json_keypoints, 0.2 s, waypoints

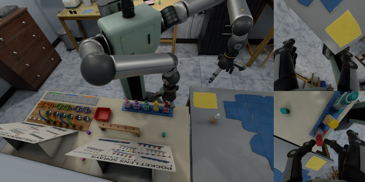R 403 5 876, -4 1 -100, -100 6 4, 22, tips 0 -20 144, 23 80 144, 0 20 146, -23 81 143. L 419 393 890, -1 0 -100, 4 -100 0, 126, tips 0 76 145, 23 -74 147, 0 -74 147, -23 -74 147. Base. Camera 717 -275 1557, -57 21 -79, 48 87 -12
{"right": {"points": [407.4, 4.1, 996.3, 423.4, 3.8, 875.6, 381.8, 6.2, 877.3], "thumb": [0.0, -19.6, 144.0], "index": [23.0, 80.2, 144.1], "middle": [0.0, 19.8, 146.3], "ring": [-23.0, 80.6, 143.5]}, "left": {"points": [419.3, 392.5, 1009.8, 421.8, 320.0, 889.5, 415.3, 465.9, 890.1], "thumb": [0.0, 75.7, 144.9], "index": [23.0, -74.0, 146.6], "middle": [0.0, -74.0, 146.6], "ring": [-23.0, -74.0, 146.6]}, "base": [0.0, 0.0, 0.000]}

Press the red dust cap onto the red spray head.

{"right": {"points": [407.3, 4.1, 996.2, 427.8, 3.6, 875.3, 377.3, 6.5, 877.3], "thumb": [0.0, -24.6, 145.0], "index": [23.0, 98.2, 133.1], "middle": [0.0, 22.7, 146.3], "ring": [-23.0, 97.6, 133.5]}, "left": {"points": [419.3, 392.7, 1009.7, 421.8, 320.1, 889.4, 415.2, 466.1, 890.0]}}
